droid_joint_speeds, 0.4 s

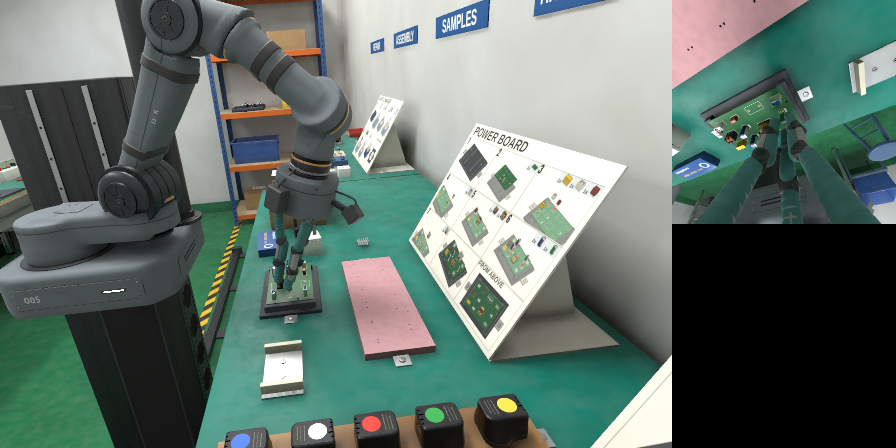R joints -85 11 22 111 -22 76 127, 145 392 58, -8 -29 -95, 96 24 -15, 12. Torso joints 664. Base. Camera 775 440 396, -93 7 -36, 10 99 -7

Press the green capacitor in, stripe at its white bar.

[0.00, -0.01, 0.05, 0.01, 0.00, -0.04, -0.01, 0.94, 0.000, 0.000, 0.000, 0.000]
